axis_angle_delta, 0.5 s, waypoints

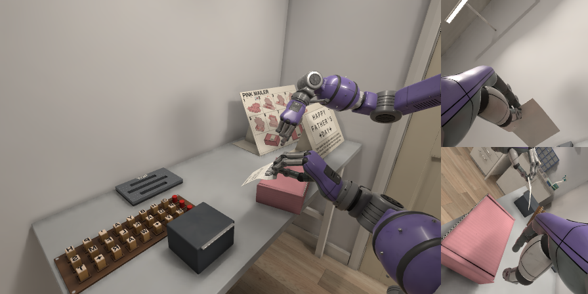R 536 -79 149, 24 4 -97, -11 99 2, 20, tips 15 22 125, 15 71 125, 6 43 74, -10 40 66. L 441 185 179, 94 3 -34, -34 -10 -94, 0, tips 15 -43 123, 21 -53 125, 4 -53 125, -12 -48 120. Base. Camera 252 673 449, 56 -73 -39, -79 -61 1

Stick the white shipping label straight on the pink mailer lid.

right position: 0.0 0.0 0.0; rotation: -0.41 -0.75 -0.51 0.1; gripper: 2.0; thumb: 0.0 0.0 -0.1; index: 0.0 0.0 0.0; middle: 0.0 0.0 -0.1; ring: 0.0 0.0 -0.1
left position: 0.6 -10.9 -0.9; rotation: -0.51 -0.01 0.86 5.4; thumb: 0.2 -1.8 -0.8; index: -0.1 1.1 -0.5; middle: 0.0 0.6 -0.3; ring: 0.0 0.0 0.0
base: 0.0 0.0 0.0
